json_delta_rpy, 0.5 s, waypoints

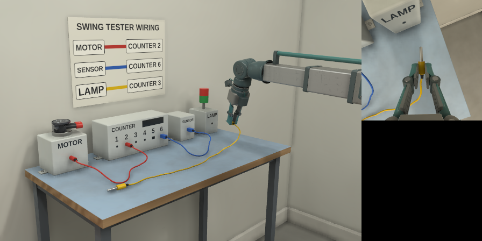R 858 -49 79, 32 -11 -94, -32 -95 0, 13. Base. Camera -83 1112 426, 71 -66 -23, -68 -73 0

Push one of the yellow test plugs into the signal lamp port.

{"arm": {"position": {"x": 43.9, "y": -1.0, "z": -17.2}, "rotation": {"roll": 0.1, "pitch": 0.1, "yaw": 18.8}, "grip": 0.00}}
